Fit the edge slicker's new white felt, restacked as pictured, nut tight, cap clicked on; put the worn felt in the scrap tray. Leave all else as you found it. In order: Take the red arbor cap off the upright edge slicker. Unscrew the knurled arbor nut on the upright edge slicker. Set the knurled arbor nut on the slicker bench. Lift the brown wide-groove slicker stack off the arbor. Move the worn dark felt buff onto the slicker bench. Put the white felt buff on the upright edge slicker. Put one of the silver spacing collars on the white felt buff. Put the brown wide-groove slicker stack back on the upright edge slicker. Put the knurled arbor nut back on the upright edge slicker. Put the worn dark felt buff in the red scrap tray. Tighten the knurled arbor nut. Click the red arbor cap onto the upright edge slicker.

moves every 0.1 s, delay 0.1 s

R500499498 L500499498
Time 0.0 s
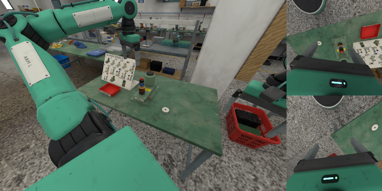C540 R586572300500600500437500578110e631532219 L485554383500600499438500579110e403516343 E552540

B500503502
B501509506
B503519512
B504529518
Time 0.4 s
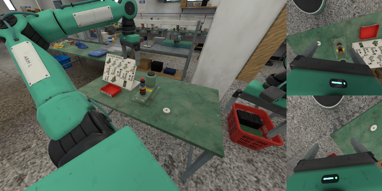C540 R586572300500600500437500578110e631532219 L485554384499600500438500579110e403516344 E552540

B505537523
B506545528
R498499500 B506552533
B506557536
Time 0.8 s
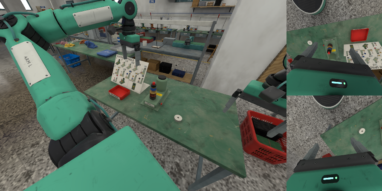C540 R586572300500600500437500578110e632532216 L485554383499600499438500579110e405516342 E552540

B507562539
L498499499 B508564541
B508566542
B507565541
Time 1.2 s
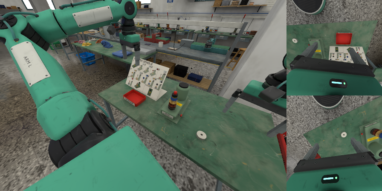C540 R586572300500600500437500578110e633532214 L485554383500600499438500579110e406516341 E552540

B507565541
B507560538
B506556536
B506550532
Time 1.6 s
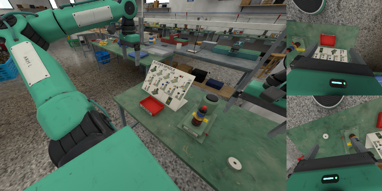C540 R586572300500600500437500578110e633532214 L485554383500600499438500579110e406516341 E552540

B506543528
B505534522
B503526517
B502518511
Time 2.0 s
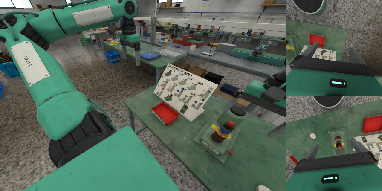C541 R586572300500600499437500578110e633532215 L485554383500600499438501579110e405516341 E552540

hold
hold
hold
hold
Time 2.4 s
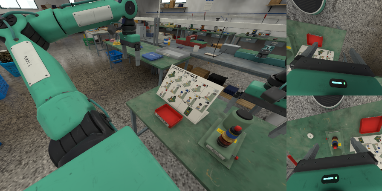C540 R586572300500600500437500578110e632532218 L485554383500600499438500579110e403516343 E552540

hold
hold
hold
hold
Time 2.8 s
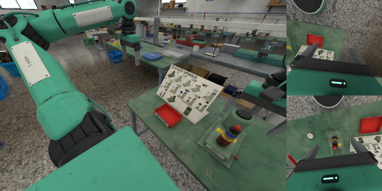C540 R586572300500600500437500578110e631532219 L485554383500600499438500579110e403516343 E552540

hold
hold
E499500
E486501
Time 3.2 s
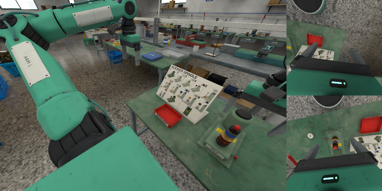C540 R586572300500600500437500578110e631532219 L485554383499600499438500579110e402516343 E552540

E459502
E425504
E393506
E370507
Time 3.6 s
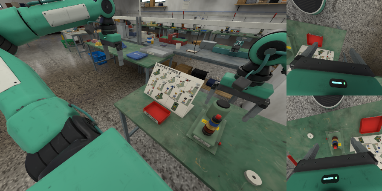C541 R570572315500600500423500564110e631531245 L455554377500600499424500565110e382516322 E540540

E358507
E361507
E378506
E406505
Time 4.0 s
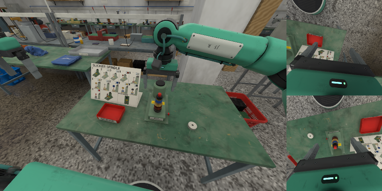C543 R510571340500600500401500511110e600531315 L380553327500600499401500512110e351515240 E506542

E442503
hold
hold
hold
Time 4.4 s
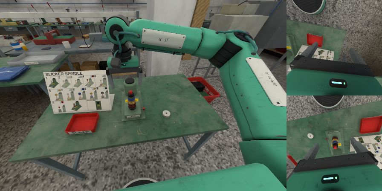C543 R481571339500600500401500485110e574530337 L359553293500600499401500486110e353515201 E491543

hold
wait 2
R501504505500503500460
R501511512500507500460
R501519520500512500460
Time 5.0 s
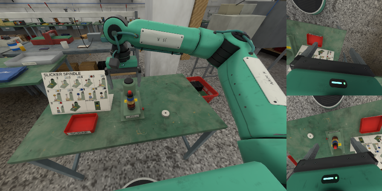C543 R481572340500600500401500486110e573531338 L359553292500600499401500485110e353515200 E491543

R501524527500516500500
R500526530501518500460
R500526530501518500472
R500527530501518501500
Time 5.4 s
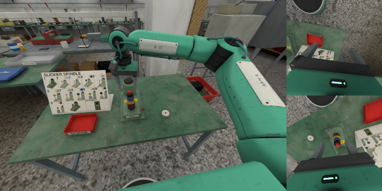C543 R480581350500600500400501508064e573536339 L359553292500600499401500485110e353515200 E491543

R500528529501517501500
R501530522501513500500
R501531514500509500500
R501526506
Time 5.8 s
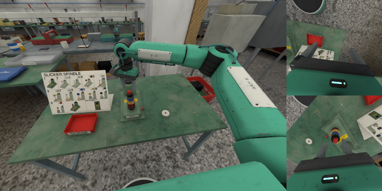C543 R480594363500600500405500532050e571543341 L359553292500600499401500485110e353515200 E491543

R501519500501501500500e499507501
R501509499
hold
hold
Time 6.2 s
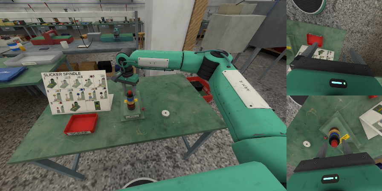C543 R480603365500600500407500536050e571546341 L359553292500600499401500485110e353515200 E491543

hold
hold
hold
R502498498
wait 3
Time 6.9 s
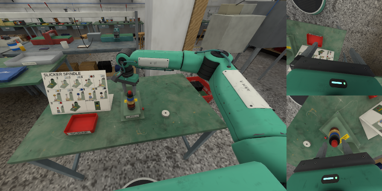C543 R480603364500600500406500535050e571546341 L359553292500600499401500485110e353515200 E491543

R501499499500500500460
R501499499500500500460
R501499499500500500460
R502499499500500501476
hold
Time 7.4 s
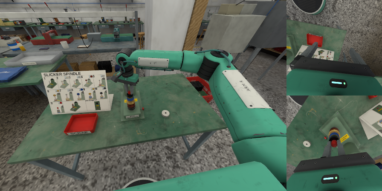C543 R480603364500600500406500535020e571546341 L359553292500600499401500485110e353515200 E491543

R502499499500500500500
R502497499
R502493499
R502486499
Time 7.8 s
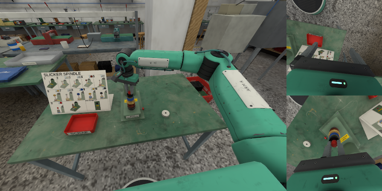C543 R480603364500600500406500535020e571546341 L359553292500600499401500485110e353515200 E491543

R502479499
R499480495
R494482489
R489493483500503500500
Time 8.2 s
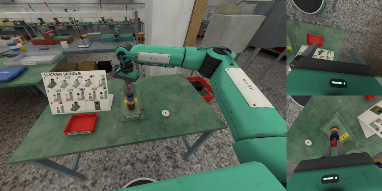C543 R480596364500600500407500535020e571543341 L359553292500600499401500485110e353515200 E491543

R487508479500509500500
R487520479500513500500
R488526481500516501500
R489527483500518501500
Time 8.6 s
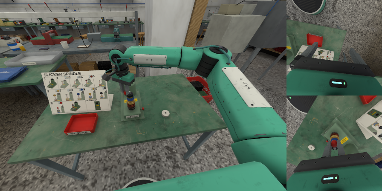C543 R474598356500600500411500546020e567543341 L359553292500600499401500485110e353515200 E491543

R490528483500518500500
R491528483500518500500
R491528484500518501500e488509501
R491529485500518501500e487511501
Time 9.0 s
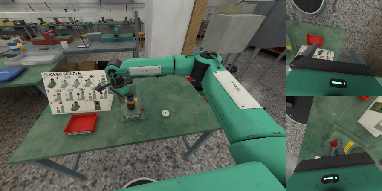C543 R469610349500600500427500568020e562548342 L359553292500600499401500485110e353515200 E491543

R490528485500517500500
R490528484500517500500
R490528484500518500500
R491528484500518501500
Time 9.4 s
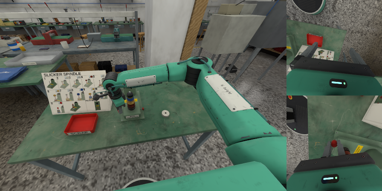C543 R464624343500600500447500585020e557554342 L359553292500600499401500485110e353515200 E491543

R491527484500518501500
R491530484500518500500
R491534486500517500500
R494535489500512500500
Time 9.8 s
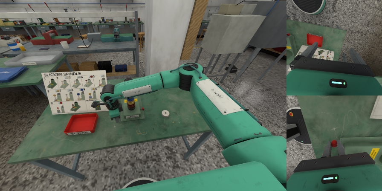C543 R460637336500600499473501596020e551561342 L359553292500600499401500485110e353515200 E491543

R498531494501506500500
R500523497
R501514499500500501500
R501507500
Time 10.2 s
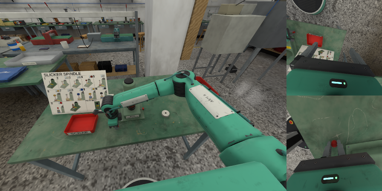C543 R458650333501600500484500599020e548569341 L359553292500600499401500485110e353515200 E491543

hold
hold
R501500499500500500530
hold
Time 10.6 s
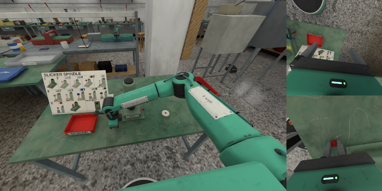C543 R458652334500600500484500599020e548570341 L359553292500600499401500485110e353515200 E491543

hold
hold
R501494499
R501486499
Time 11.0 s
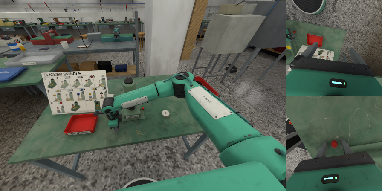C543 R458652333500600499484501599050e548570341 L359553292500600499401500485110e353515200 E491543

R503476500500503500500
R505467502500509500500
R507465504500513500500
R509472505500516500500
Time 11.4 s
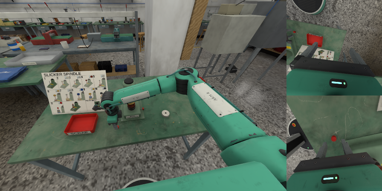C543 R459641334500600499493501600050e550565342 L359553292500600499401500485110e353515200 E491543

R509477505500518500500
R509481505500518500500e507486501 Le500500502
R509483505500518500500
R510482505500518500500
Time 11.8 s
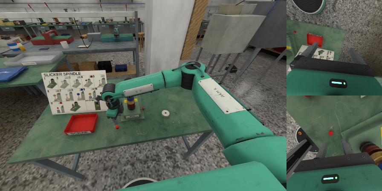C543 R463632337500600499519501598050e554558342 L359553292500600499401500485110e353515200 E491543

R510483504500518500500
R510483505500518500500
R510483505500519500500
R509483505500519500500
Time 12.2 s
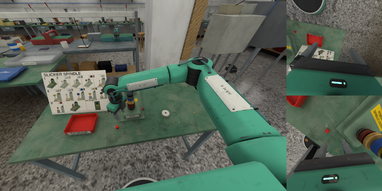C543 R466624339500600500545501589050e559554343 L359553292500600499401500485110e353515200 E491543

R509483505500518500500
R509483506500518500500
R509484506500518499500
R509484507500518499500
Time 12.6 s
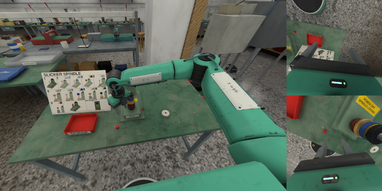C543 R470617342500600500568501573050e563550342 L359553292500600499401500485110e353515200 E491543

R509484507500518500500
R509485508500518500500
R508485508500518500500
R507485509501518500500
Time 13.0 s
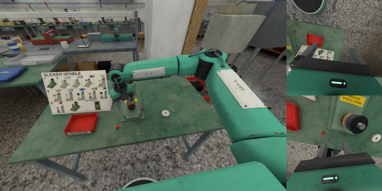C543 R473611345500600499585500552050e566546342 L359553292500600499401500485110e353515200 E491543

R507485510501518500500
R507486510500518500500
R507487511500518500500
R507488512500518500500
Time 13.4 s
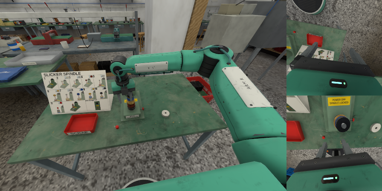C543 R476605350500600500596500527050e569542341 L359553292500600499401500485110e353515200 E491543

R506488513500519500500
R506488514500518500500
R505489515500518500500
R505489515500518500500e499491498
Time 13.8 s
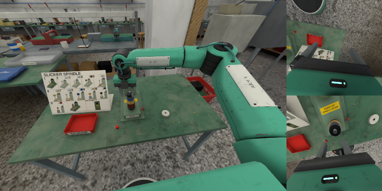C543 R478600356500600500600500499050e570540340 L359553292500600499401500485110e353515200 E491543

R505492515500518500500
R505495515501518500500
R505505512501515500500
R503518507500510500500
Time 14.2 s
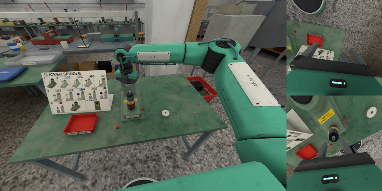C543 R479598363500600500596500473050e571537340 L359553292500600499401500485110e353515200 E491543

R502525503
R501522500500501500500
R501514499
R501506499
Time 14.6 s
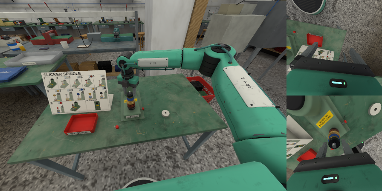C544 R480607364500600499594500466050e570541341 L359553292500600499401500485110e353515200 E491543

hold
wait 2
R502499499
L501498501502500500500
L501496503504501501500
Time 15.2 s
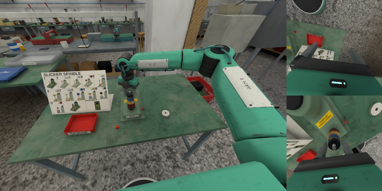C543 R480608365500600500594500466050e570542341 L359553292500600500401500485110e353515200 E491543

L500493506507502502500
L499490510510503503500e500502497
L498487513513504504500e501501495
R501499499 L499483516516505504500e500504494
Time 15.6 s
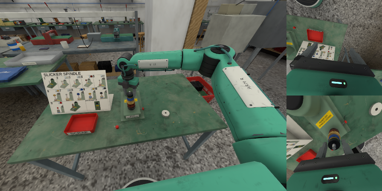C543 R480608365500600500594500466050e570542341 L358550296497599512401499489110e353516199 E491543

L499478519519506505500e498508493
L498472521522507507500e498509492
L498465522524508509500e498510491
L500457522527509510500e498512490
